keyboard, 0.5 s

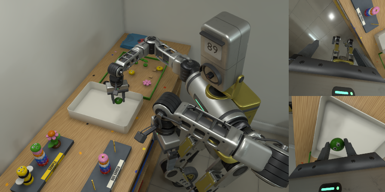R -137 932 951, 1 100 0, -97 1 -25, 44. L 63 669 448, 0 100 0, -33 0 95, 110. Base. Camera 1069, 0 69 73, 100 -1 0

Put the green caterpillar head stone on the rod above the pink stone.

R> a34 r17 s111 q18 x8
